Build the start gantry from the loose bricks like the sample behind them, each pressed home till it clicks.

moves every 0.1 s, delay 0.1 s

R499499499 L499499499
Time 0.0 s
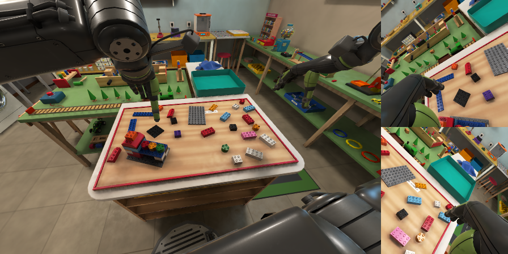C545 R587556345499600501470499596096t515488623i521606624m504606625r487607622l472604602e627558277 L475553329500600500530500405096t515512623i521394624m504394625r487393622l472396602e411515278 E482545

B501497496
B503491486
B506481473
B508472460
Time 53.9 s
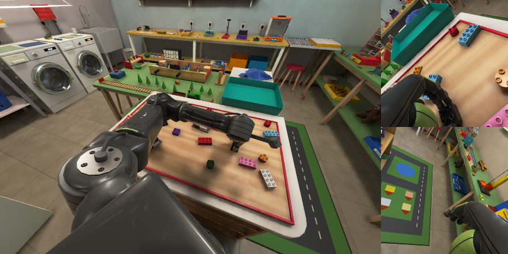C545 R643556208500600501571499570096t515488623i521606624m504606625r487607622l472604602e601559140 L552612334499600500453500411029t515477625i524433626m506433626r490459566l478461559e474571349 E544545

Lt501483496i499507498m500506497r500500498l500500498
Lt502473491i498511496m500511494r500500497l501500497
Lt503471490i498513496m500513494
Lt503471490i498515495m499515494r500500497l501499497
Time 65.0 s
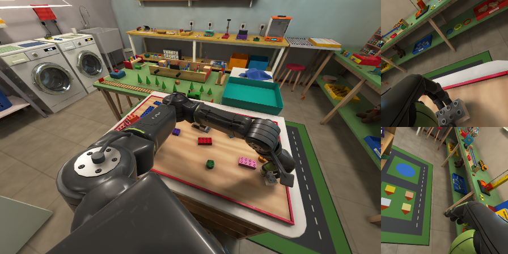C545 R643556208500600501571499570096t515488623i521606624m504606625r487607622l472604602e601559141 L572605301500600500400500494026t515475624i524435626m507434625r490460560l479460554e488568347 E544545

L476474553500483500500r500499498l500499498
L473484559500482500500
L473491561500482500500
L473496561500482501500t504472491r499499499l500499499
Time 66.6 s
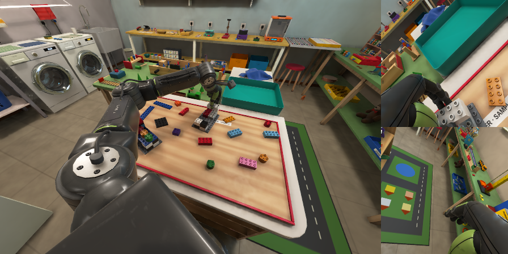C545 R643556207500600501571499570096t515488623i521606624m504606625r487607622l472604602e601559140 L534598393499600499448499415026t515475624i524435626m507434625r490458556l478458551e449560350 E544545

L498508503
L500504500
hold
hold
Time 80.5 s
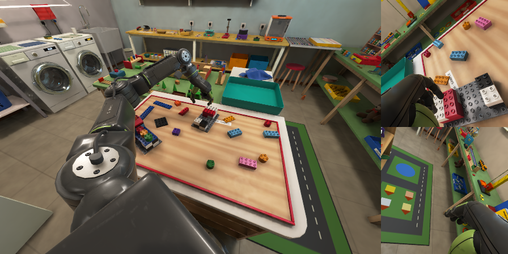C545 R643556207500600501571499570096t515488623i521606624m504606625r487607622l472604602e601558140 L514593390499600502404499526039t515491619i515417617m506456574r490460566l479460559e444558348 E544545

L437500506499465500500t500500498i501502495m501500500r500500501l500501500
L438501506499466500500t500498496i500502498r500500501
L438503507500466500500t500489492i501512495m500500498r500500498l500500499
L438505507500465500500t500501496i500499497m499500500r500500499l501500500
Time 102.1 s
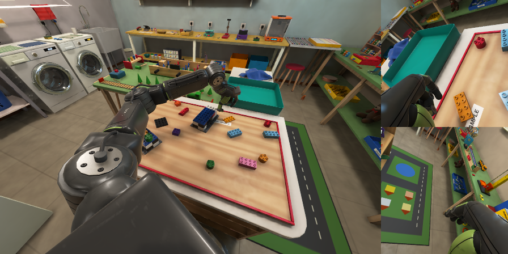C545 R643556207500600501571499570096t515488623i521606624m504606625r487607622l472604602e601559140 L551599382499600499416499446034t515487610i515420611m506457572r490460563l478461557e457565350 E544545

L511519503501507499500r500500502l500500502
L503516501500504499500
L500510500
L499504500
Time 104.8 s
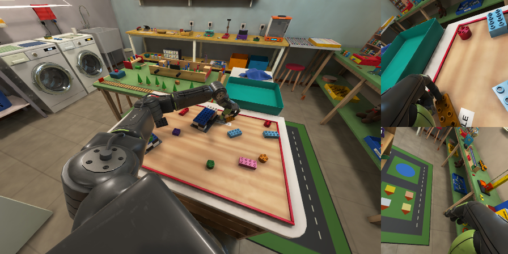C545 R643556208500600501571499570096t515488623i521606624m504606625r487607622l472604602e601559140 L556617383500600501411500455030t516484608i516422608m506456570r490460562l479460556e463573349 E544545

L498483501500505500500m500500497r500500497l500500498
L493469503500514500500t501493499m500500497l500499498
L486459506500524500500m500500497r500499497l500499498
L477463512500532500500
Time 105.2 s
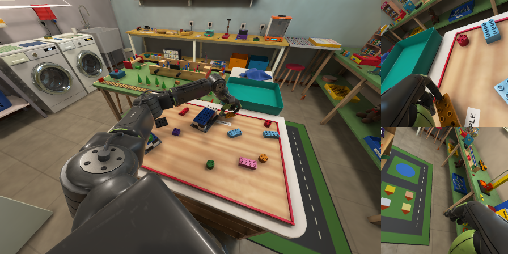C545 R643556207500600501571499570096t515488623i521606624m504606625r487607622l472604602e601559140 L555608384499600501405500469030t516483608i516422609m506456566r490460559l478460553e463571350 E544545

L470474516499536500500m500500497r500499498l500499498
L468485517499536500500
L469493516500534500500
L473498514501530500500m500499499r500499499
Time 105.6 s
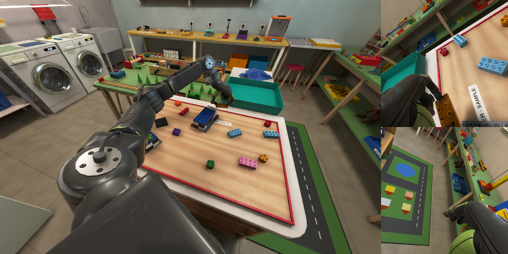C545 R643556207500600501571499570096t515488623i521606624m504606625r487607622l472604602e601559140 L542598391499600500402500519029t516483608i516422609m506456563r490459557l478458551e464565351 E544545

L477501512501526500500
L483505509500520500500
L487509506500515500500
L493509503500509500500
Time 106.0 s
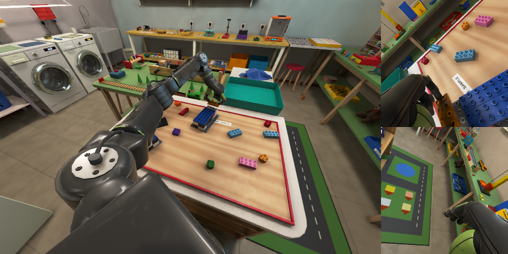C545 R643556207500600501571499570096t515488623i521606624m504606625r487607622l472604602e601559140 L534600396500600500414500551030t516483608i516422609m506455562r490458556l478458551e473561351 E544545

L497507501
hold
L498501500
hold
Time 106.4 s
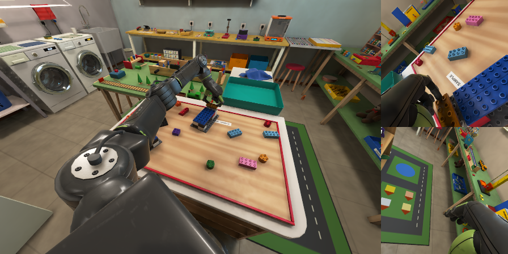C545 R643556207500600501571499570096t515488623i521606624m504606625r487607622l472604602e601559140 L533602396500600500417500556030t516483608i516422609m506455562r490458556l478458551e477561351 E544545

hold
L499502498500501501500
L499505496500502501500
L499505497
L498502499500501500500
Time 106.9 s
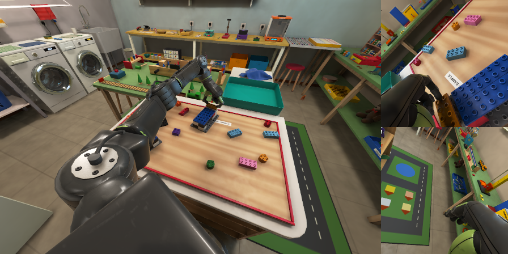C545 R643556207500600501571499570096t515488623i521606624m504606625r487607622l472604602e601559140 L533604395499600500418499557030t516483608i516422609m506455562r490458556l478458551e477562351 E544545

L498500499
L498500498
L498503498
L499506499
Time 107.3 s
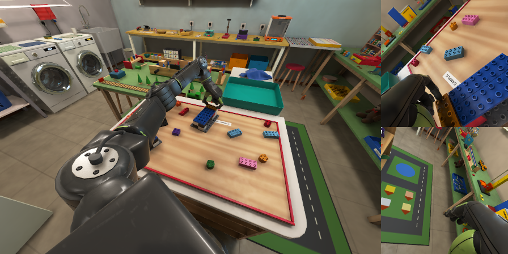C545 R643556207500600501571499570096t515488623i521606624m504606625r487607622l472604602e601559140 L532605395499600500419499558030t516483608i516422609m506455562r490458556l478458551e476562351 E544545

L499505500
L499505500
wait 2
L498503500t500496500i500503500
L498501500t500499500i500500501
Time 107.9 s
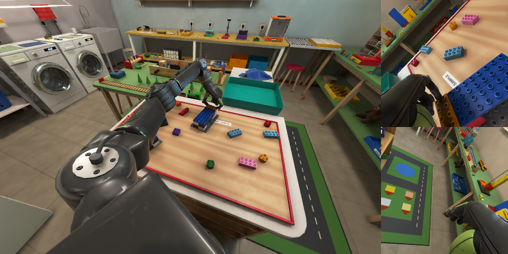C545 R643556208500600501571499570096t515488623i521606624m504606625r487607622l472604602e601559141 L532605395499600500418500558030t516484607i516422608m506455562r490458556l478458551e476563351 E544545

L498504500t500502502i500499502
L498508500
L497514500499500500500
L496520500
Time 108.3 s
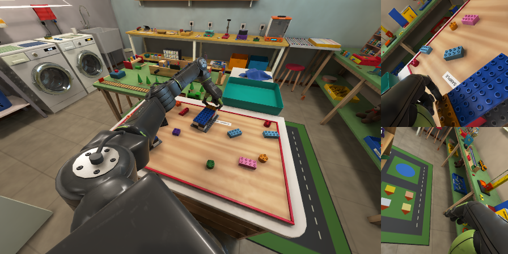C545 R643556208500600501571499570096t515488623i521606624m504606625r487607622l472604602e601559141 L532605395500600500418500558031t516484608i516423608m506455562r490458556l478458551e476563351 E544545

L496520500500500503500i500498502
L496521500501500506500t500502503i500498503e497503499
L496521500i499498504e498504499
L495522500499500502500t500502504i499497505
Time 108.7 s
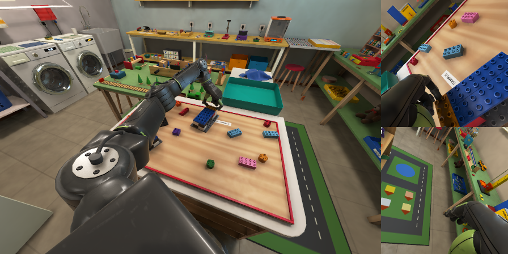C545 R643556208500600501571499570096t515488623i521606624m504606625r487607622l472604602e601559141 L533606396498600501418498557031t515485607i516422607m506455562r490458556l478458551e476563352 E544545

hold
Lt500502504i499496506
Li499496506
Lt501503505i499495506
L496521501
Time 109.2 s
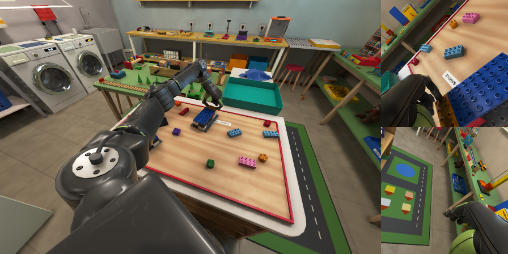C545 R643556208501600501571499570096t515488623i521606624m504606625r487607622l472604602e601559142 L533606396500600501418499557031t515485608i516423609m506455562r490458556l478458551e475563352 E544545

L497511501499502502500i499494506
L498500501499502501500t501504504i499493505
L499492501i499493504
L501486499500498500500i499494502
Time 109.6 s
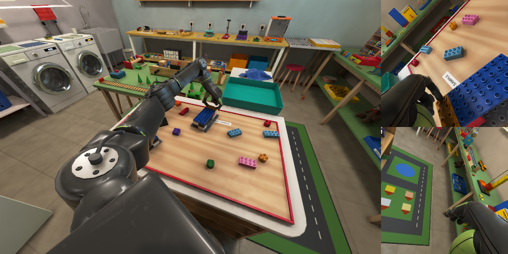C545 R643556208500600501571499570096t515488623i521606624m504606625r487607622l472604602e601558141 L532604395499600500418500558032t515485612i515421613m506455562r490458556l478458551e475562351 E544545

L507478489501491500500t500499499i500502500m500501512r500502510l501502508
L511474479501485500500t500493498i501509498m500501509r500502508l501502507
L516479471500480500500t500498499i501503500m500501509r500501508l501502507
L521491465500475500500t500495499i501505500m500500501r500500501l500500501e468506498
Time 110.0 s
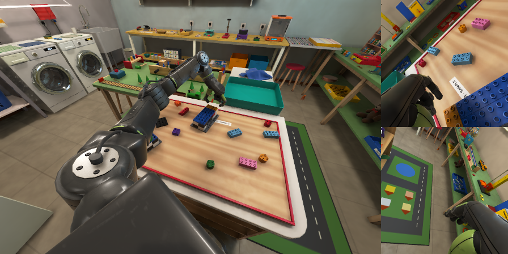C545 R643556207500600501571499570096t515488623i521606624m504606625r487607622l472604602e601559140 L535597391499600500412499548033t516486612i515420614m506456571r490460563l479460557e468562351 E544545

L525501459500472500500t500492498i501508499m500500497r500500497l500500498e469506496
L527506455500470499500t500490497i501510497m500500497r500500497l501500497
L529509453500469499500t500493498m500500497r500500497l501499497
L526512457499472499500t500508500i499491500m500500504r500500503l500500503
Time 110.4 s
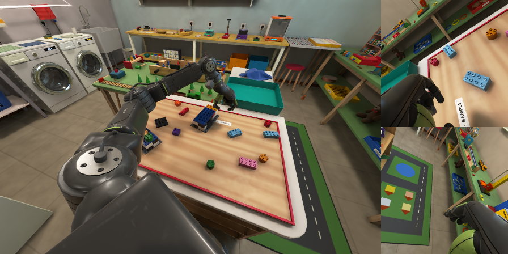C545 R643556207500600501571499570096t515488623i521606624m504606625r487607622l472604602e601559140 L545596374498600501400498509020t516477610i516429613m506456570r490460563l479461557e456565350 E544545

L522514463499476499500t500511500i499489499m500500505r500500502l500501503
L517515473500481499500t500511500
L511515482500486499500r500500502l500500501
L505513490499492499500
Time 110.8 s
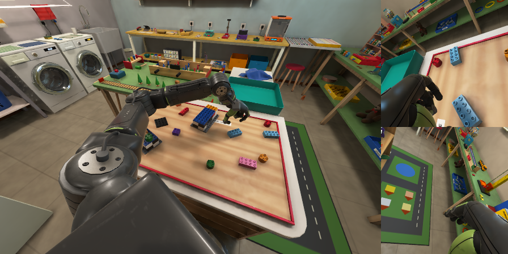C545 R643556208500600501571499570096t515488623i521606624m504606625r487607622l472604602e601559140 L555602358499600501404499474031t516485609i515421611m506457574r490460564l479461559e458568350 E544545

L501509496
L499505500500499500500
L499502500
hold
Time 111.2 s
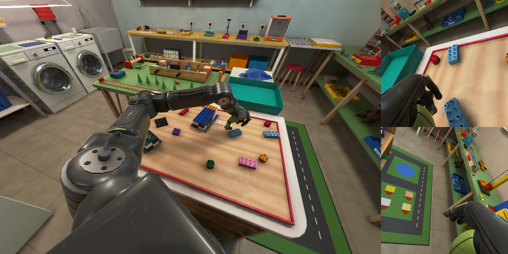C545 R643556208500600501571499570096t515488623i521606624m504606625r487607622l472604602e601559140 L557606356500600500406500466034t516487609i515420611m506456574r490460566l479461559e459570350 E544545

hold
L499502501
L500506501
L500511501
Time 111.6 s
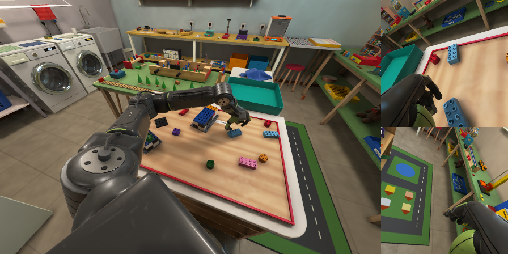C545 R643556208500600501571499570096t515488623i521606624m504606625r487607622l472604602e601559140 L557607356499600500406500466034t516487609i515420611m506456574r490460566l479461559e459570350 E544545

L499513501
L499512501
L499508500
L499504500
